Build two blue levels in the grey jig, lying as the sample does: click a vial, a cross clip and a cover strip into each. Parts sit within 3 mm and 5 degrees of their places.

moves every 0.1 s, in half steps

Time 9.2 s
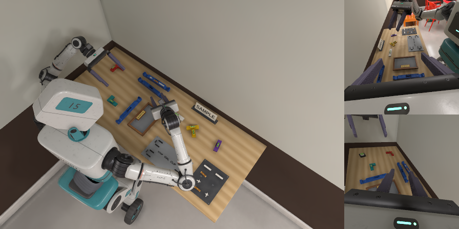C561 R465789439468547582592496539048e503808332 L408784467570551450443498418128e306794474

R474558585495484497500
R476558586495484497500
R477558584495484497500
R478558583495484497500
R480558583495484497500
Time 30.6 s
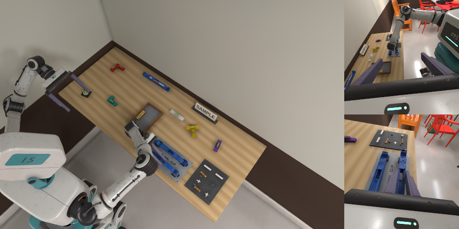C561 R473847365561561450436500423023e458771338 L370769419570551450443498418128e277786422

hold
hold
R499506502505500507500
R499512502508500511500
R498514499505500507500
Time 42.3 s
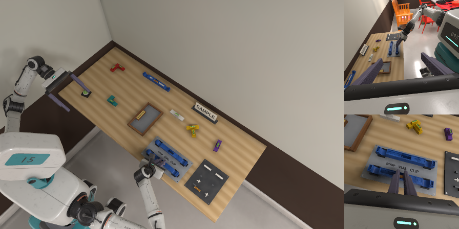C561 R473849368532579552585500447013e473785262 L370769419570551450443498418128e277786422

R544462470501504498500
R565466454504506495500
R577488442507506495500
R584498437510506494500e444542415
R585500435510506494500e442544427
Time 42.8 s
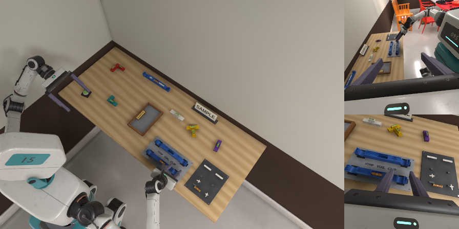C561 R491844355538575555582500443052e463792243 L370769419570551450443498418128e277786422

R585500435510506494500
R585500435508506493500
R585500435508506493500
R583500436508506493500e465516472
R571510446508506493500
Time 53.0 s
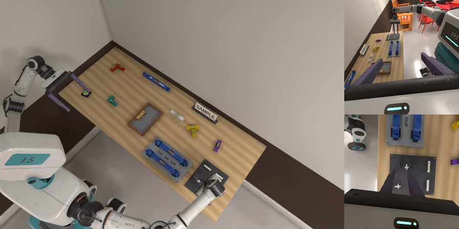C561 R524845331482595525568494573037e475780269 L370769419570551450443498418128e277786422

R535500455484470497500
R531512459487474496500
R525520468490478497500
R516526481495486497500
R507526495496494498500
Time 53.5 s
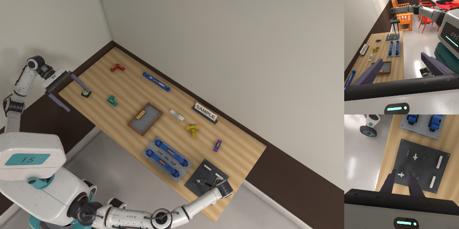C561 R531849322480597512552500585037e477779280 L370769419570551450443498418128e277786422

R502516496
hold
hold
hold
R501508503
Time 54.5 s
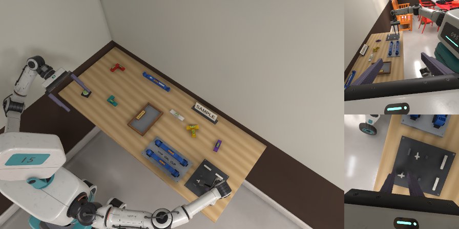C561 R531854323481598512551500586037e477781280 L370769419570551450443498418128e277786422

hold
R502502501
hold
hold
R500500500500500500496
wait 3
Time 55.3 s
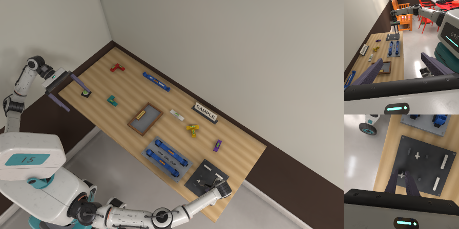C561 R531854323481597512551500586023e477781281 L370769419570551450443498418128e277786422

R497480501
R494460504500504500500
R483456512500516500500
R472462522500528500500
R464478527500534500500
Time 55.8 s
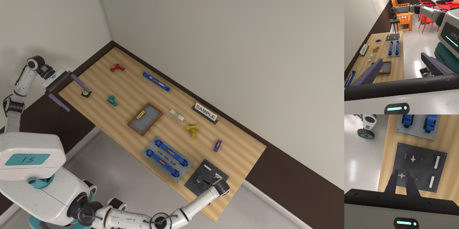C561 R528847325483598513559500581023e476779275 L370769419570551450443498418128e277786422

R464492529501536503500
R463500531501536503500
R463502531500536500500
R464500529500538500500
R462498528502538501500
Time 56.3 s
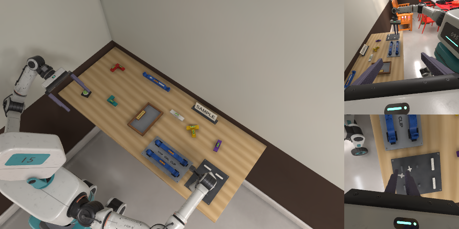C561 R517845334489598519585500553023e474781266 L370769419570551450443498418128e277786422

R464500529502536501500
R464500529501536503500
R464500529499536502500
R462500528500536500500
R464500529502538501500
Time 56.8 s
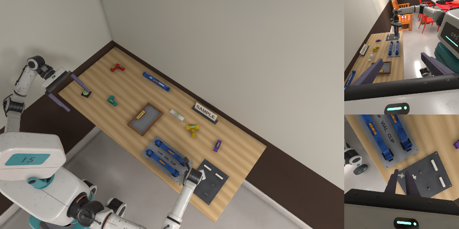C561 R507845342496598522598499521023e473782262 L370769419570551450443498418128e277786422

R464500527502538501500
R464500527500536500500
R464500527500536500500
R464500529499538502500
R462500528499538502500e502486514
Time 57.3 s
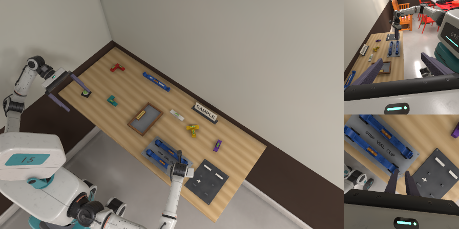C561 R497845350504597522599499485023e473782263 L370769419570551450443498418128e277786422

R463500526502536501500
R464500527502536501500
R463502526500536500500
R464500527500536500500
R465498525500536500500
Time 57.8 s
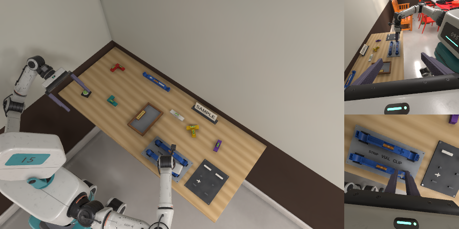C561 R487845356511597520589499455023e475778269 L370769419570551450443498418128e277786422

R470500521500532500500
R480506515502522501500
R488508510501512503500
R494506504
hold
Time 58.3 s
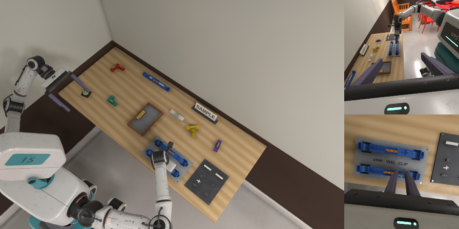C561 R481846361514597518578500437023e476776274 L370769419570551450443498418128e277786422

hold
hold
R500508500
R503516499501502498500
R503518499
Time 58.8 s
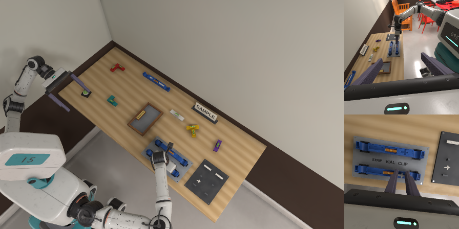C561 R482848361515597518577500437023e476777274 L370769419570551450443498418128e277786422

R501516498500502500500
R500510500
R500504500500500500510
R500502500498500499503
hold
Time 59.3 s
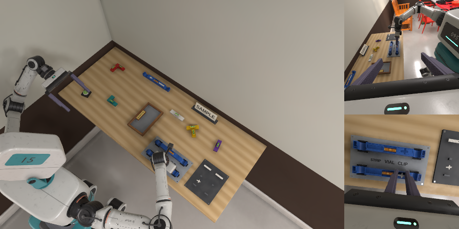C561 R482850361515597517577499436023e476777274 L370769419570551450443498418128e277786422

R500500500500500500500
R500500500
hold
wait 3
R501492503512500490500
R502486505526498479500
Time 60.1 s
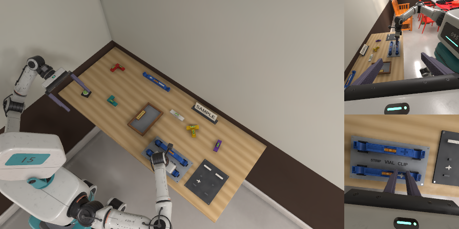C561 R482850361518596520577499436026e476778272 L370769419570551450443498418128e277786422

R501488503532498476500
R500494500528498478500
R499498502518500486500
hold
R500500500500500500500
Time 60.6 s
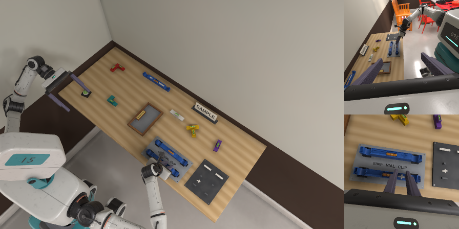C561 R482848361532586539577500437026e473783261 L370769419570551450443498418128e277786422

R501500498499500502474
hold
hold
hold
hold
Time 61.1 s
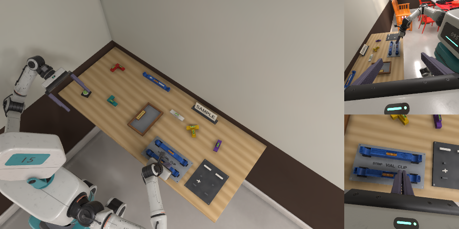C561 R482848361531587539577500437000e473783261 L370769419570551450443498418128e277786422

hold
R500502500
R500508500
R498516499
R499520497
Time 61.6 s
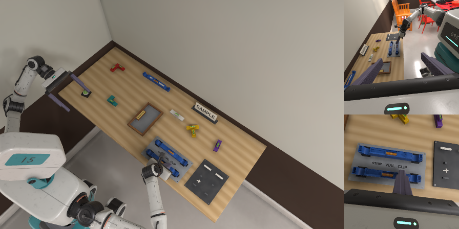C561 R482849361532586539577500437000e473784261 L370769419570551450443498418128e277786422

R499526493
R498536490497500501500
R497544488
R498544486
hold
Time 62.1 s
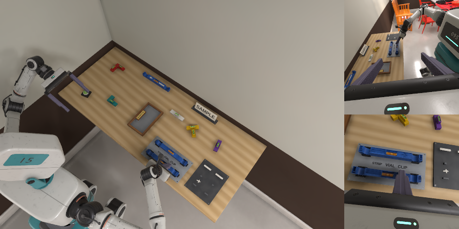C561 R482850361534584542578500437000e472784259 L369769419571551450443499418128e277786422

hold
hold
R499526493
R503508495493500505537
R521482488497498501500
R545462480504496495500
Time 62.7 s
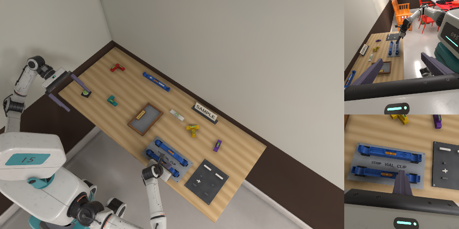C561 R482849361532586540578500438000e472785258 L370769419570551450443498418128e277786422

R569466472513494491500
R587486462517492488500e455542424
R594498457518492486500e452546430
R594498457520492487500e453538441
R593500456518492486500e458530453
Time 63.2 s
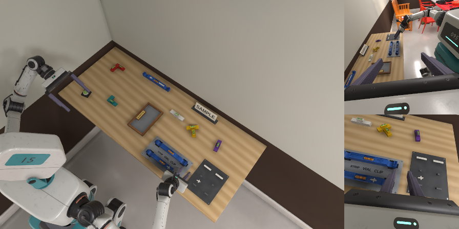C561 R507844350537574556582501443037e460795240 L370769419570551450443498418128e277786422

R589502459518492486500e467520466
R571516468514494489500e480514481
R549528477509496491500
R524532487
R507530495501500498500
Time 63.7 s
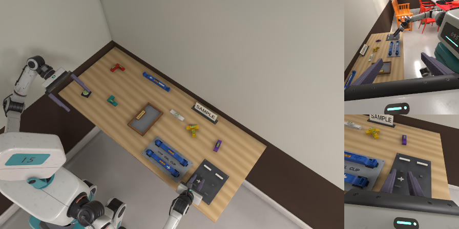C561 R524849342540564565585500448037e456798235 L370769419570551450443498418128e277786422

R502518501
R500506500
hold
hold
R499508502
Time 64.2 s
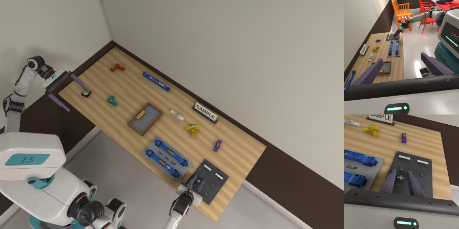C561 R524851342540564565585500448037e456798236 L370769419570551450443498418128e277786422

R499514502
R499514502500498500500
R497514501
hold
R500504500499500502484
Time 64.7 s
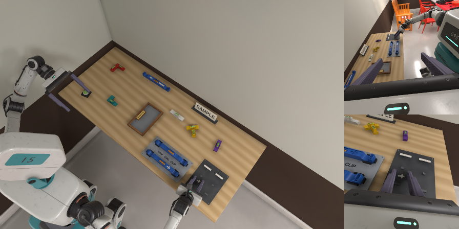C561 R523854342540564566586500449037e456797236 L370769419570551450443498418128e277786422

R500504500
hold
R500502500
R500502500500500500496
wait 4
R499482502
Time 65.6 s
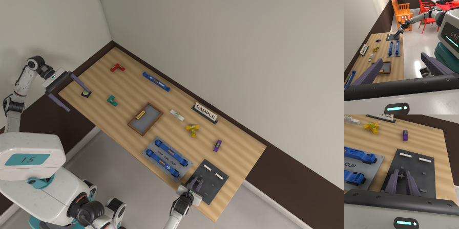C561 R523855342539564566586500449023e457797236 L370769419570551450443498418128e277786422

R495462506e496508498
R477448529500504500500
R457448552501506498500
R443466568501508498500
R435488575502510501500
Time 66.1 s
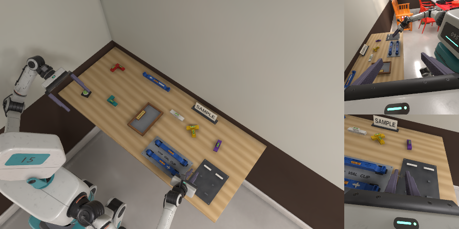C561 R515843352542564564583499445023e459796239 L370769419570551450443498418128e277786422

R433498578502510501500
R433500578500508500500
R435502573500508500500
R442502565502508501500
R460504545501506503500
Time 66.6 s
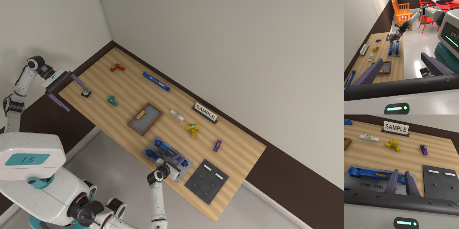C561 R498843371548564560579499439023e472785259 L370769419570551450443498418128e277786422

R479508525e516492537
R492506512500502500500e507502517
hold
hold
hold
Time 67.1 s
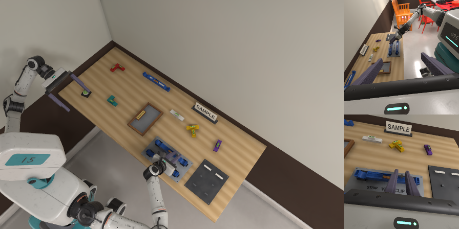C561 R494844376549564559577500437023e474784264 L370769419570551450443498418128e277786422

R501508498
R499516497500498500500
R499518497
R501516498501498503500
R501512498
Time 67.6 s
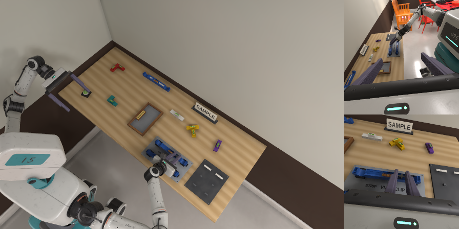C561 R494848376548564560578500438023e474784264 L370769419570551450443498418128e277786422

R500506500500500500510
R500502500500500500503
hold
R500500500
hold
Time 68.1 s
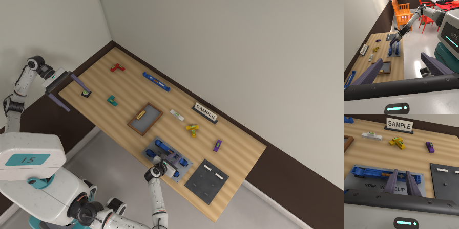C561 R494849376547564560578501438026e474784264 L370769419570551450443498418128e277786422

hold
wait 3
R499494502
R499490502499500497474
R499492502
hold
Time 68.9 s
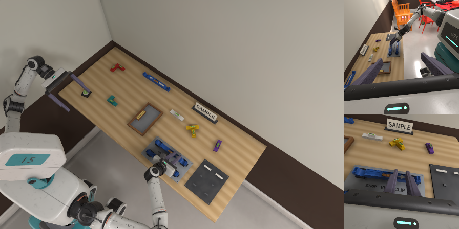C561 R494847376548564560578500438026e474784264 L370769419570551450443498418128e277786422

hold
hold
hold
hold
R501506498
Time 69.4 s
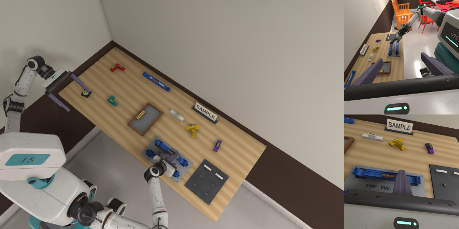C561 R494847376548564560578500438000e474784264 L370769419570551450443498418128e277786422

R501516498
R500522496
R497526492
R498538490498502504500
R499546488
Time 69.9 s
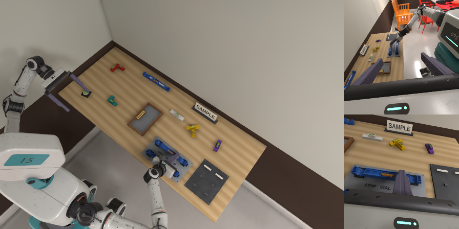C561 R494849376549561562578500438000e474785264 L369769419570551450443499418128e277786422

hold
R498546486
hold
R501546489
R501544489
R501530494
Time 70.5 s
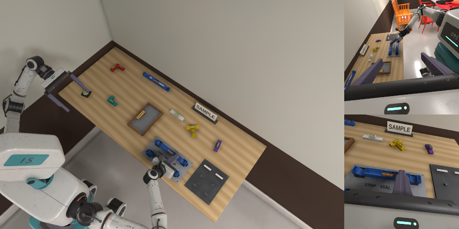C561 R494849376550560563578500438000e474785263 L369769419571551450443499418128e277786422

R505510498489502508540
R521486494493500505540
R541462489496500503540
R566464479499500502540
R586486471499500502531
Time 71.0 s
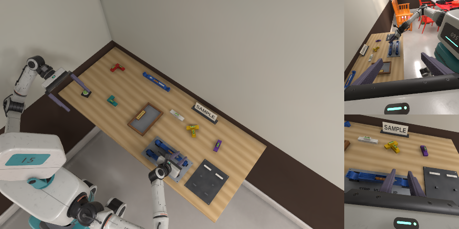C561 R500844374548564560578500438041e472786259 L370769419570551450443498418128e277786422

R596500467
R595502464
R594498466501502498500
R592500467
R579510470
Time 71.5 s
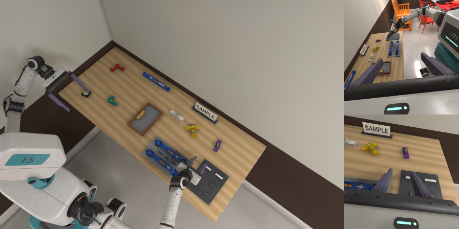C561 R529843364548564560578501437061e470787254 L370769419570551450443498418128e277786422

R562520477
R535524488
R512526495
R503516499
hold
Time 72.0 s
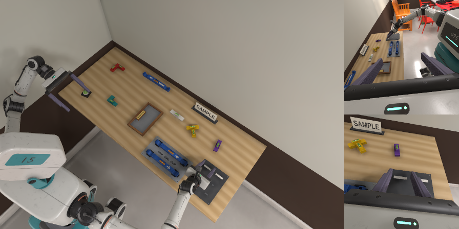C561 R538849361548564560578500437061e471787256 L370769419570551450443498418128e277786422

hold
R498500499
hold
R500506500
R499514502
R499516502
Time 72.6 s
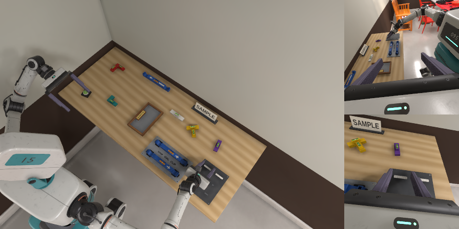C561 R537850361548564560577500437061e471787256 L370769419570551450443498418128e277786422

R499512502
R500508500
R500506500498498499484
hold
R500502500500500500500
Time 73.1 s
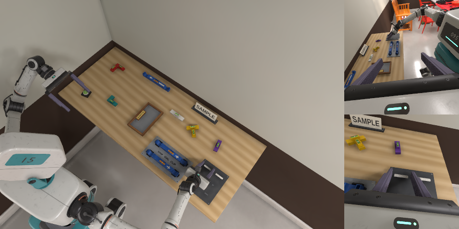C561 R537852361548564560578499438053e471787257 L370769419570551450443498418128e277786422

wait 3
R500502500500500500496
hold
hold
R497484501
R491464505
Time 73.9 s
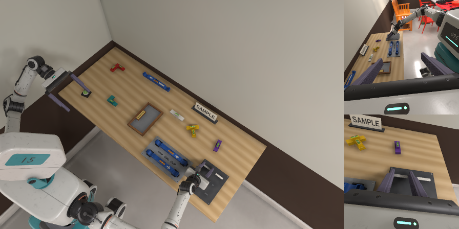C561 R537852361548564559578499437047e471787257 L370769419570551450443498418128e277786422

R464456518
R436460531
R418476540
R411492546
R407500548
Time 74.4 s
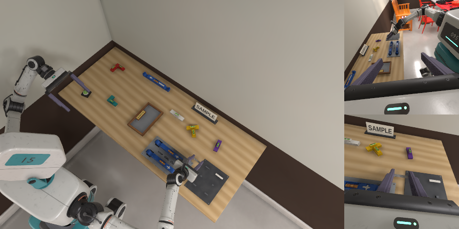C561 R520843369549564559578499437047e471786257 L370769419570551450443498418128e277786422

R407502546
R407502546e515486543
R407500546
R407502546
R409502545e514484571
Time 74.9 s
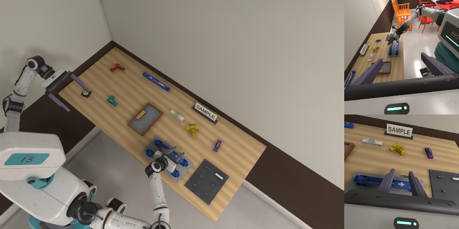C561 R496843381549564559578499437047e476784270 L370769419570551450443498418128e276785422

R415500543e513480573
R424500536e508488571
R446504525e504494551
R470504516e502496532
R488504507
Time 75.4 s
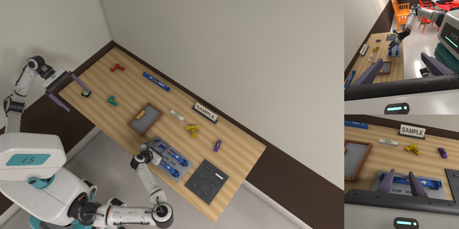C561 R476844391548564560578499437047e478781286 L370769419570551450443498418128e277786422

R497502501
hold
hold
R500508500
R500516500
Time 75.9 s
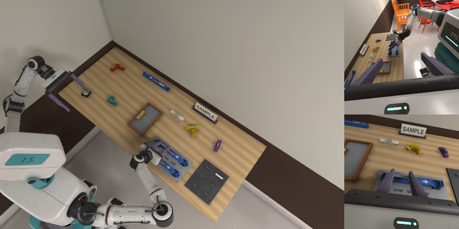C561 R476845391548564560578500437047e478781287 L370769419570551450443498418128e277786422

R500518500
R498514499
R498510499
R500506500501498503510
R500502500501500503504
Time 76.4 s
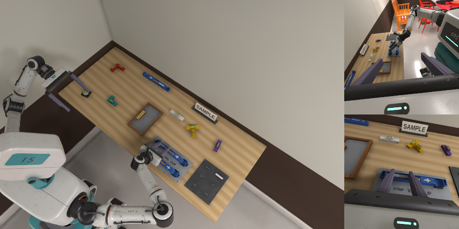C561 R476848391547564560578501438047e478782287 L370769419570551450443498418128e277786422

R500500500500500500500
hold
hold
hold
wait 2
R500496500500502500500
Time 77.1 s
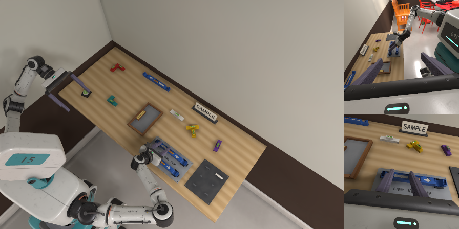C561 R476848391548564560578500438051e478782287 L370769419570551450443498418128e277786422

R502494501500502500468
hold
hold
hold
hold
